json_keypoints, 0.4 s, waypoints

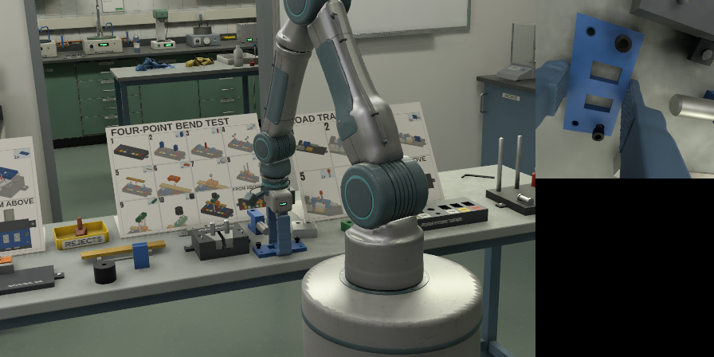R 412 116 13, 10 0 -100, 99 3 10, 56. Base. Camera -1154 523 637, 93 -23 -28, -25 -97 -4
{"arm": {"points": [400.8, 116.5, 132.5, 374.6, 114.8, 9.5, 449.9, 117.4, 16.6]}, "base": [0.0, 0.0, 0.000]}

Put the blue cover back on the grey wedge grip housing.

{"arm": {"points": [402.5, 122.1, 216.4, 382.1, 120.7, 93.8, 446.3, 122.9, 100.1]}, "base": [0.1, 0.1, 0.000]}
